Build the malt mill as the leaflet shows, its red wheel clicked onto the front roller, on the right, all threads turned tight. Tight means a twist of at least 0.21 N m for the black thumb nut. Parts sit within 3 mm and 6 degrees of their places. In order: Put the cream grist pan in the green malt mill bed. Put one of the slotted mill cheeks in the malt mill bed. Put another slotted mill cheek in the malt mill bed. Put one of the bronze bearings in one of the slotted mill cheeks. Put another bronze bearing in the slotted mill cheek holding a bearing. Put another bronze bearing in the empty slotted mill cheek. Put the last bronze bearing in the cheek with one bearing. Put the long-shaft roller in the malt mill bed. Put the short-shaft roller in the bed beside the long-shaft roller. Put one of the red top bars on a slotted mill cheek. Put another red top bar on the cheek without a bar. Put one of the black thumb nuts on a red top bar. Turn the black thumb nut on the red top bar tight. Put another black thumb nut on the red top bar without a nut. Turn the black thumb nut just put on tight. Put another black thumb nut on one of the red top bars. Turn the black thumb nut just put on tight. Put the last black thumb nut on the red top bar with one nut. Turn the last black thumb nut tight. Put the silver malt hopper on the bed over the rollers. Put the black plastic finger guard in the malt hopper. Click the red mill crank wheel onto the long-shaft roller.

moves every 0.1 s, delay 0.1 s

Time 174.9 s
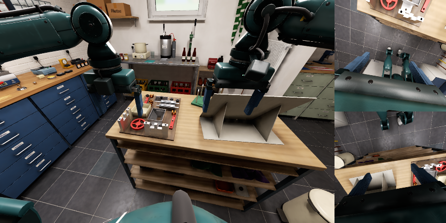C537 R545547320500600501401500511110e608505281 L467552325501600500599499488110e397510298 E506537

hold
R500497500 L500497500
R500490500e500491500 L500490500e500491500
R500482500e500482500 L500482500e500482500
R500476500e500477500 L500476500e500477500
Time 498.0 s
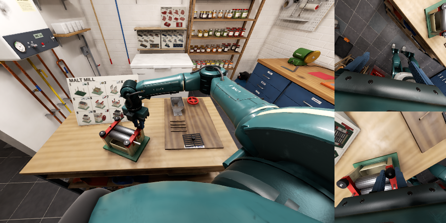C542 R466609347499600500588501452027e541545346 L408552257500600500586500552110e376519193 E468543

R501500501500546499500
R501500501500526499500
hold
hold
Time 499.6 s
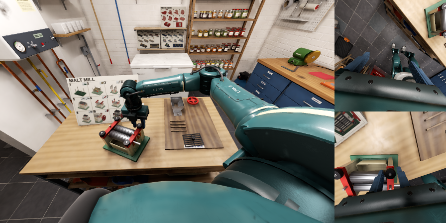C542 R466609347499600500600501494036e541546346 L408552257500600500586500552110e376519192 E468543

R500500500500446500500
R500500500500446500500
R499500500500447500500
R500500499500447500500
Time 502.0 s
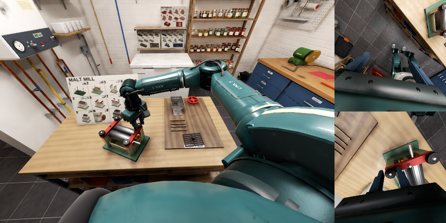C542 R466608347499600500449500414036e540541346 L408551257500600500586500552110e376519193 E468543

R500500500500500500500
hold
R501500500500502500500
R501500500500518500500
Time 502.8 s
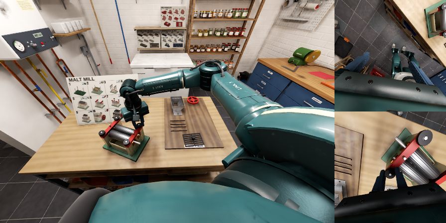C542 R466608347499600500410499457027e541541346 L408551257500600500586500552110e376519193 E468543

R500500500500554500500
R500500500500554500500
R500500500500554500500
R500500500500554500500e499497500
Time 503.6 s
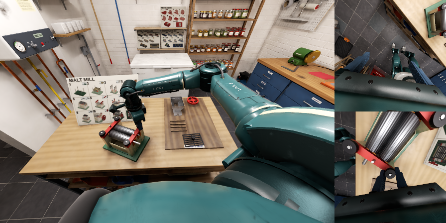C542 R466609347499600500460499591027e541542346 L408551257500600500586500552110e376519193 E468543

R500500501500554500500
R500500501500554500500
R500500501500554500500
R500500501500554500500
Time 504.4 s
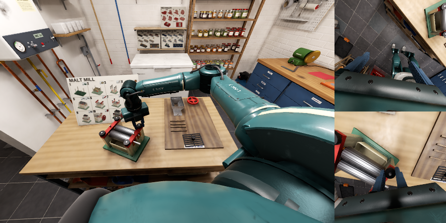C542 R466609347499600501593501537027e541544346 L408551257500600500586500552110e376519193 E468543

R500500501500554500500
R500500501500546500500
R501500501500535500500
R501500501500530500500
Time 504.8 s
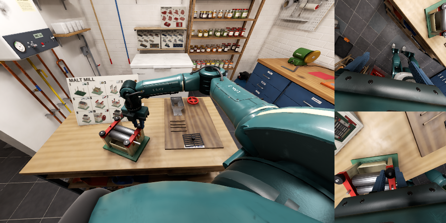C542 R466609347499600501594501467027e541545346 L408551257500600500586500552110e376519193 E468543

R501500501500528500500e500499500
R500500501500519500500
R500500500500509500500
R500500500
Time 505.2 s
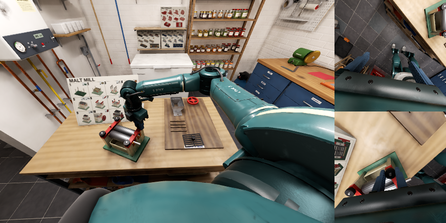C542 R466610347499600500579501439027e541546346 L408552257500600500586500552110e376519193 E468543

hold
R500500500500501500512
hold
hold
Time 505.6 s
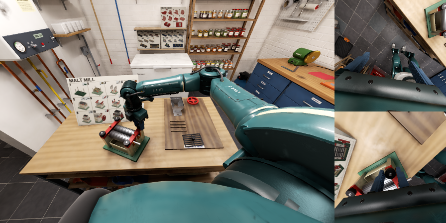C542 R466610347499600501578501438037e541546346 L408552257500600500586500552110e376519192 E468543

hold
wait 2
R500493500
R501486501
R504480506500499500500
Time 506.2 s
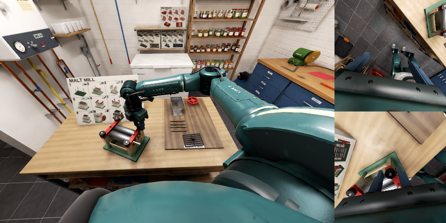C542 R466609347499600500578501438038e541545346 L408552257500600500586500552110e376519192 E468543

R510479513501497500540
R520484526502493500540
R530491538503490500540
R536498545504487500540
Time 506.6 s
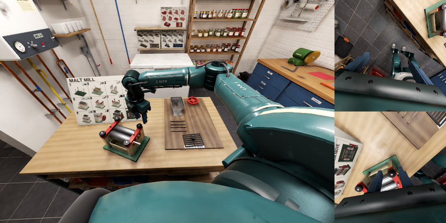C542 R471600353499600502581502442047e546541346 L408552257500600500586500552110e376520193 E468543

R538502548505485499540
R538505549506484498540
R538507549506483499533
R539509549507482498500e523499496
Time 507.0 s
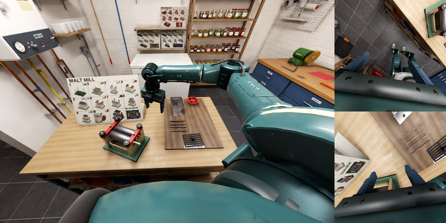C542 R487601373499600509592505461083e559541345 L408552257500600500586500552110e376519192 E468543

R538510549507482498500e519499496
R537510549507482497500
R538511548506483497500
R537513546505486497500
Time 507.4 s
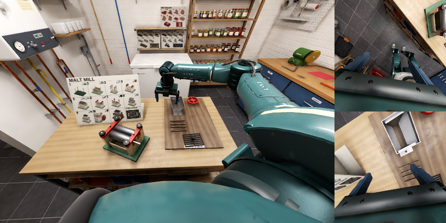C542 R503604394498598519599504487107e567541344 L408551257500600500586500552110e376519193 E468543

R534514542505488498500
R525516533504491498500
R517518523502494498500
R508516512
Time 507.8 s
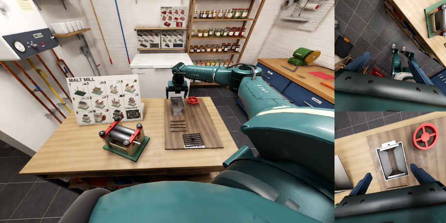C542 R518610412498597525600501505107e568544343 L408551257500600500586500552110e376519192 E468543

R502513503
R499507500
R499503499501500500500
hold
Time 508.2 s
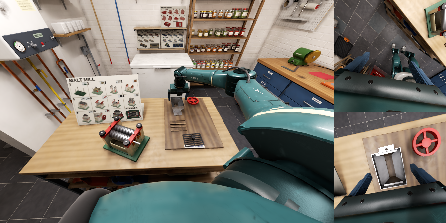C542 R520616415498597525600500508107e566547343 L408551257500600500586500552110e376519193 E468543

R500500500
R500501500
R499506501500500501500
R498511502501500501500
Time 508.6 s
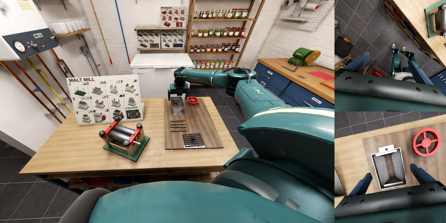C542 R520616415498597526600500508107e566547343 L408551257500600500586500552110e376519193 E468543

R498513502501500501500
R499514500
R500512500
R500509500
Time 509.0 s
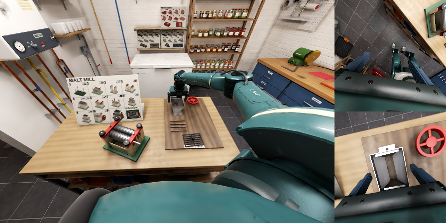C542 R519621416497596527600501508107e565549343 L408551257500600500586500552110e376519193 E468543

R500505500
R500502500
hold
R500500500500500500460
R500500500500500500460
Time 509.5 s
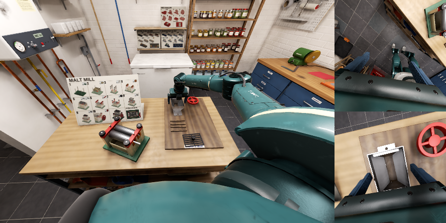C542 R520624416497596527600501508107e564551343 L408551257500600500586500552110e376519193 E468543

R500500500500500500460
R500500500500500500460
R500500500500500500460
R500500500500500500490
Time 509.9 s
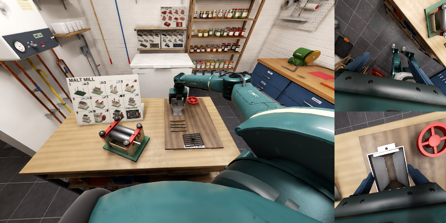C542 R520624416497596527600501508090e564551343 L408551257500600500586500552110e376519193 E468543

R500500500500500500490
R500500500500500500490
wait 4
R500493500
R499485500500499500500
R497474499500498500500
R495466495499496500500
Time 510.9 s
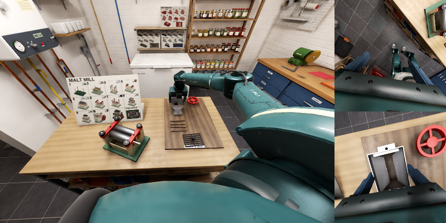C542 R519620416497596526600501509090e565549343 L408551257500600500586500552110e376519192 E468543

R487459488499492500500
R478457479499488500500
R470461471499486499500e506481499
R464467465498484499500e499485501
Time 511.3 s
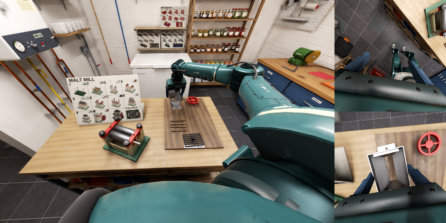C542 R512603409494597525598501522090e569543343 L408551257500600500586500552110e376519192 E468543

R460475461498482500500e497490501
R458481459499481500500e493493502
R457486458499480500500e487494503
R456489457499480500500e483495504
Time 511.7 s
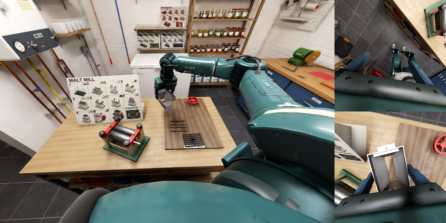C542 R495593392489597521588500547090e567538343 L408552257500600500586500552110e376519192 E468543

R456492457499480501500e481497504
R456493457499480501500e480497503
R456493457500480501500e477496503
R456493456500480501500
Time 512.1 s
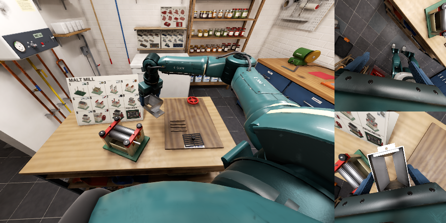C542 R476589374483597516570501572090e559535345 L408551257500600500586500552110e376519192 E468543

R456493456501481502500
R457496457501483502500
R458497459501485501500
R461499461500488501500
